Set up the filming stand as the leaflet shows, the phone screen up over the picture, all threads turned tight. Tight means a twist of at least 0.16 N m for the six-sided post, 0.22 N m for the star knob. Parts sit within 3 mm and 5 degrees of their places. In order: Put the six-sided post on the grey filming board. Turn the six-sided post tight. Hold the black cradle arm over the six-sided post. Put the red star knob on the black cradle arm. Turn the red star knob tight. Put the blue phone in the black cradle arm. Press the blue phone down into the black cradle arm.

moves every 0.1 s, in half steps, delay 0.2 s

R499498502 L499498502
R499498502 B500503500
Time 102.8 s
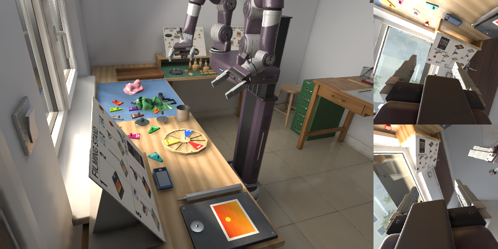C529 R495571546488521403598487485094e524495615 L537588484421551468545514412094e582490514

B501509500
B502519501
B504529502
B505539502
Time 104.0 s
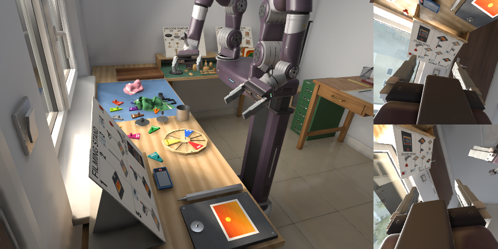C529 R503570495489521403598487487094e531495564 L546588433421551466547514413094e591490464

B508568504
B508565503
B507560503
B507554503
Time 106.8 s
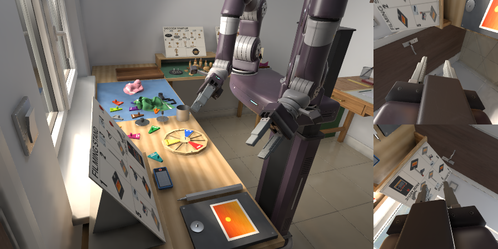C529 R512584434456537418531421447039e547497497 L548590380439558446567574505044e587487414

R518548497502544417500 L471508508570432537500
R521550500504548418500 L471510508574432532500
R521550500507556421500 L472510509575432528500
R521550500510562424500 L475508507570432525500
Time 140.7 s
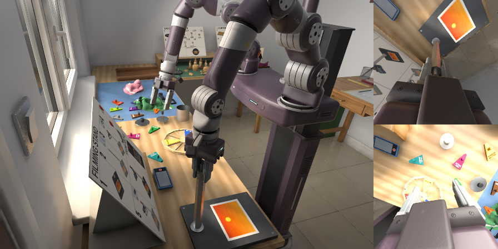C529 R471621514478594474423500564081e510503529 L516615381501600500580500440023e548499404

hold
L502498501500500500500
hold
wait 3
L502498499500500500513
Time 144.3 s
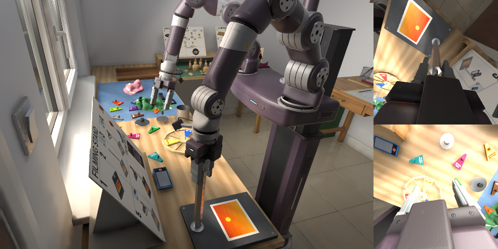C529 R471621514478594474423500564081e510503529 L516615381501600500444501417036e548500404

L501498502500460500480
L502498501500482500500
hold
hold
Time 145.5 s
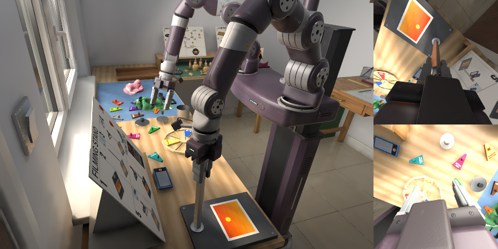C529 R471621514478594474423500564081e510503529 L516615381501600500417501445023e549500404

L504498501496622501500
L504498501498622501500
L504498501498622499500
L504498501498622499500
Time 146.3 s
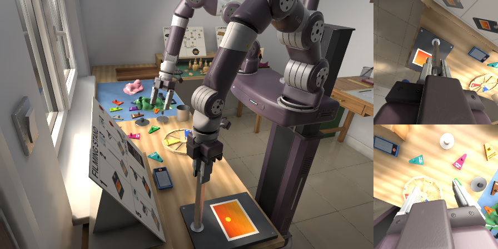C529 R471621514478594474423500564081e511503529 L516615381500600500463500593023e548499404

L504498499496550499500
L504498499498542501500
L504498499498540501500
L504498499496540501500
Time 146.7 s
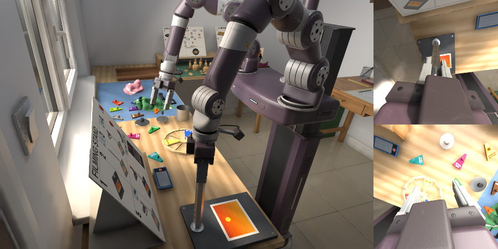C529 R471621514478594474423500564081e511503529 L516615381500600500513500599023e548499403

L504498499496558501500
L504498499496588501500
L504498499496612501500
L504498499496622501500
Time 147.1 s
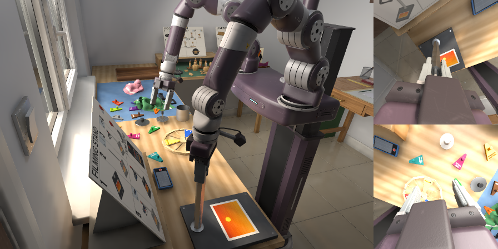C529 R471621514478594474423500564081e511503529 L516615381500600501550500587023e548499403

L504498499496622501500
L503500497495622503500
L502500499495620503500
L502500499495612503500
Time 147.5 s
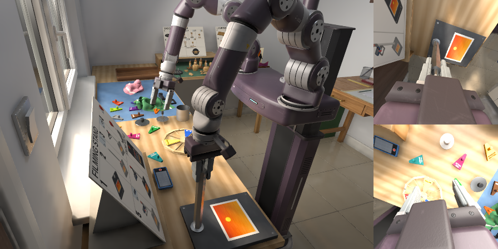C529 R471621514478594474423500564081e511503529 L516615381500600501598499518023e548500403

L502498499497594503500
L502498499499570502500
L502498499499542502500
hold
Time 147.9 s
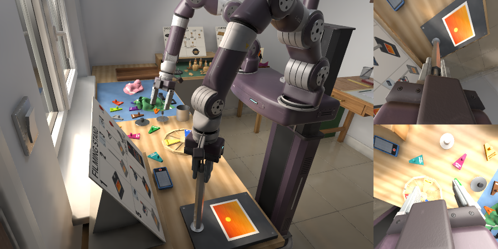C529 R471621514478594474423500564081e510503529 L516615381501600500588500452023e548500404

hold
hold
L502498499499500502513
hold
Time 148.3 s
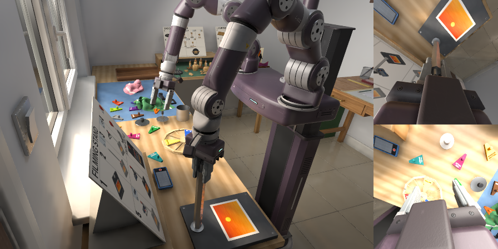C529 R471621514478594474423500564081e511503529 L516615381501600500577500437023e548500404

hold
hold
L500500500499482502500
L499500502501454502500
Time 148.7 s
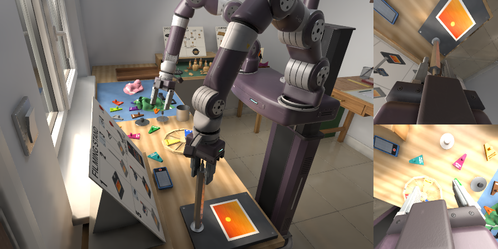C529 R471621514478594474423500564081e510503529 L517615381500600500577500436036e549500403

L501498502502422501500
L502498501502396501500
L502498501502384501500
L502498501502378501500
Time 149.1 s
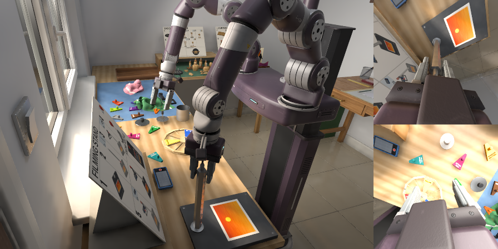C529 R471621514478594474423500564081e510503529 L516615381499600500598501482036e549500403

L502498501500378500500
L502498501500378500500
L502498501502378501500
L502498501502378501500
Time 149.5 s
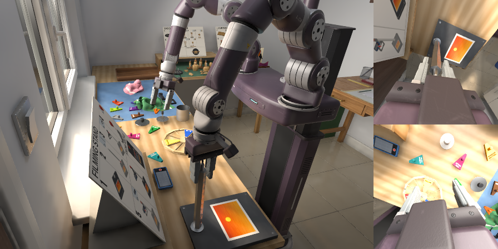C529 R471621514478594474423500564081e510503529 L516615381499600499577501564036e549500404

L502498501502378501500
L502498501501376502500
L502498501501378502500
L502498501502378501500
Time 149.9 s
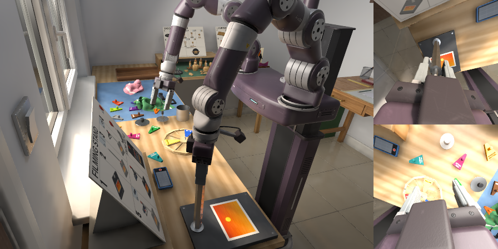C529 R471621514478594474423500564081e510503529 L516615381500600499509501600036e549500404

L502498501502380501500
L502500501502378501500
L502500501502378501500
L502498501502378501500
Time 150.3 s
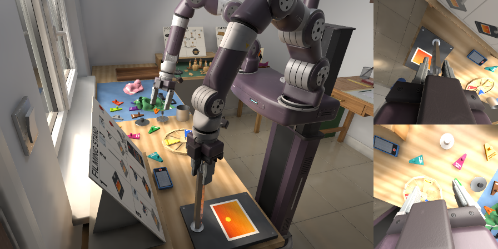C529 R471621514478594474423500564081e510503529 L516615381500600499422501562036e548500404

L504498501501378502500
L502498501501378502500
L502498501502378501500
L502498501502378501500
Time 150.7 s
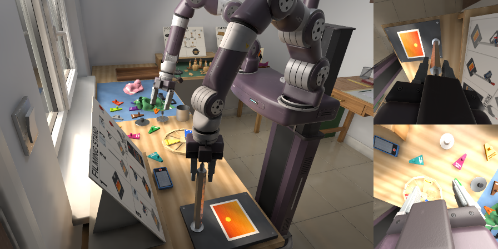C529 R471621514478594474423500564081e510503529 L516615381501600499402500479036e549500404

L502498501500380500500
L501498502499388502500
L501498502499406502500
L502498501502432501500
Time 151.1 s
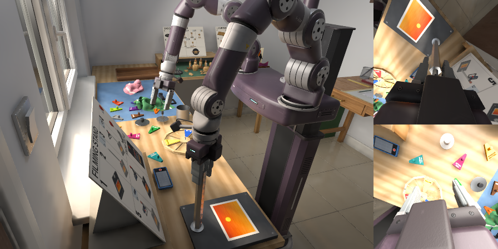C529 R471621514478594474423500564081e510503529 L516615381501600500443501418036e549500404

L502498501502460501480
L502498501500482500500
hold
hold
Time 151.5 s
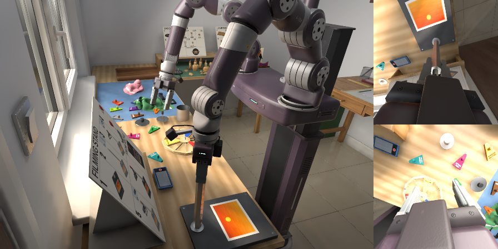C529 R471621514478594474423500564081e510503529 L516615381500600500484501401023e549500404

L502498501500516500500
L502498501500546500490
L502500501498578499500
L502500501498604499500
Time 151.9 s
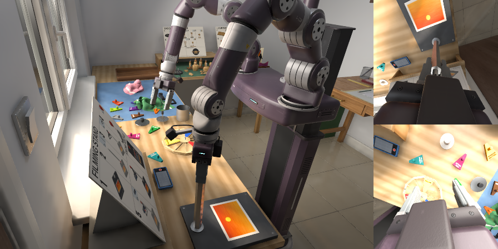C529 R471621514478594474423500564081e510503529 L516615381501600500470500404023e549500404

L502500501498616499500
L502500501498622499500
L502500501498622499500
L502500501498622499500
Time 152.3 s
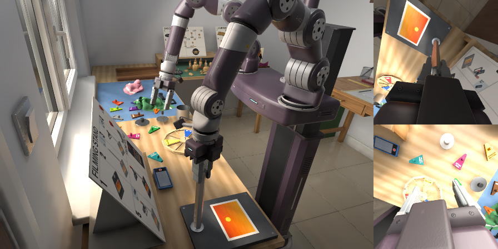C529 R471621514478594474423500564081e510503529 L516615381501600500411501455023e549500404

L502500501496620501500
L502500501496622501500
L502500501498622499500
L504500501498624499500
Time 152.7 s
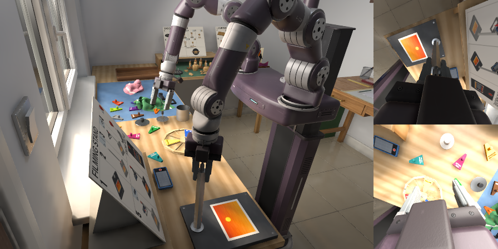C529 R471621514478594474423500564081e510503529 L516615381501600499408501540023e549500404

L504500501498622499500
L504500501496622499500
L504500501496622499500
L504500499496622499500
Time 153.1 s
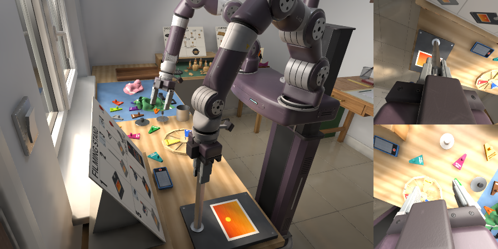C529 R471621514478594474423500564081e510503529 L516615381500600500474500596023e549500404

L504500499496622501500
L504500499496620501500
L502500499496620501500
L502500499496622501500
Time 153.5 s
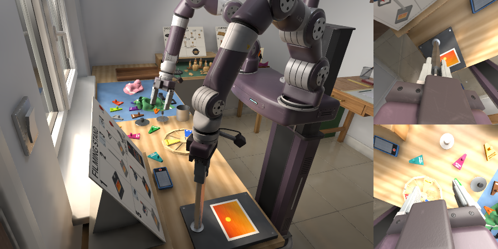C529 R471621514478594474423500564081e511503529 L516615381500600501557500582023e549500404

L502500499496624501500
L502500499495622503500
L502500499495618503500
L502500499497612503500
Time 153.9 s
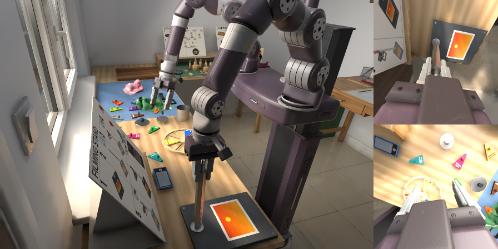C529 R471621514478594474423500564081e510503529 L516615381500600501600499507023e549501404

L502500499497594503500
L502500499497568503500
L502498501499540502500
L502498501499518502500
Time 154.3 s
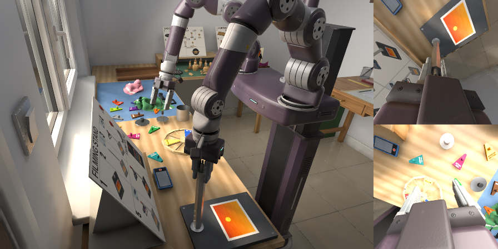C529 R471621514478594474423500564081e510503529 L516616381501600500582500443023e549501404

hold
hold
L502498501499498502513
hold
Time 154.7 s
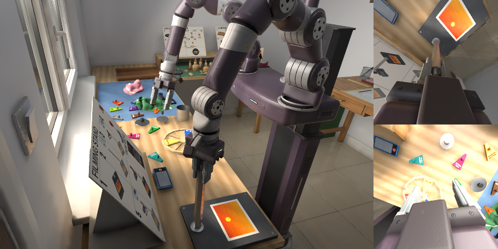C529 R471621514478594474423500564081e511503529 L516616381501600500577500437023e549501404

hold
hold
L500500500502496501500
L500500500502470501500
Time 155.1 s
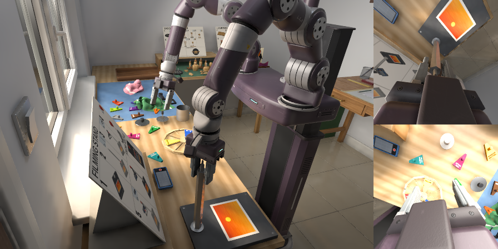C529 R471621514478594474423500564081e510503529 L516616381500600500578500437036e549500404

L502498499499440502500
L502498499499408502500
L502498501502388501500
L502498501502380501500
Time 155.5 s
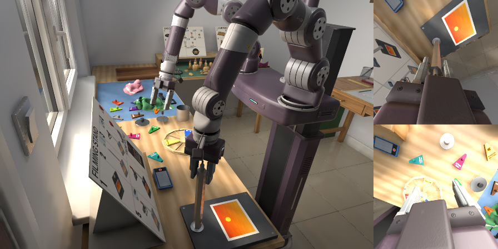C529 R471621514478594474423500564081e510503529 L516616381499600500593501463036e549501404

L502498501502378501500
L502498501502378501500
L502498501502378501500
L502498501502378501500
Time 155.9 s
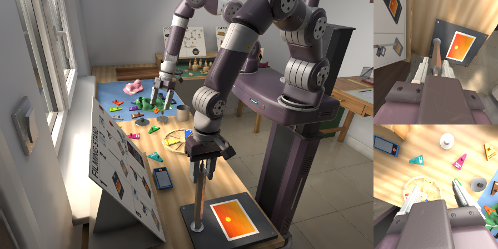C529 R471621514478594474423500564081e510503529 L516616381499600500588501547036e549500404

L502498501502378501500
L502500501502380501500
L502500501502378501500
L502498501502378501500
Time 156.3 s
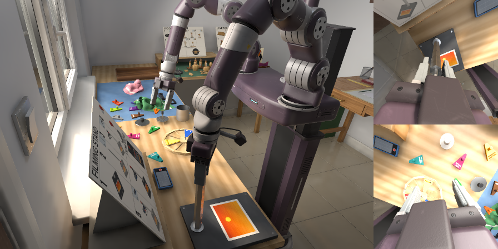C529 R471621514478594474423500564081e510503529 L516616381499600499509501600036e549501404

L502498501502378501500
L501498502500378500500
L503498503500378500500
L502498501501378502500
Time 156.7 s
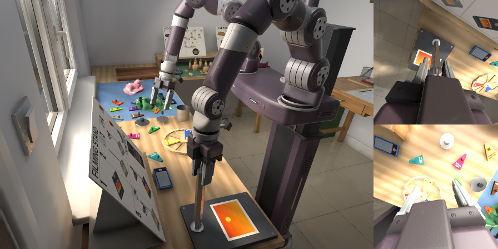C529 R471621514478594474423500564081e510503529 L516616381501600499429501570036e549501404

L502498501501378502500
L502498501501378502500
L502498501502378501500
L502498501502378501500
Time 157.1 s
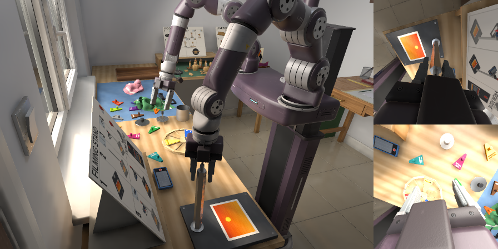C529 R471621514478594474423500564081e510503529 L516616381501600499401501489036e549501405

L502500501502380501500
L502498501501386502500
L502498501499396502500
L502498501500418500500
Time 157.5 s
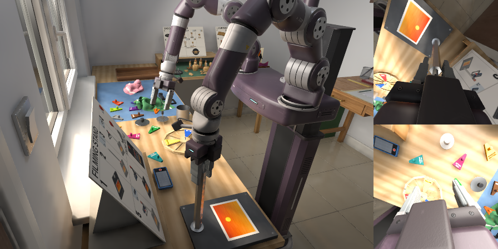C529 R471621514478594474423500564081e510503529 L516616381501600500443501418036e549501404

L501498502500444500480
L502498501500472500500
hold
hold
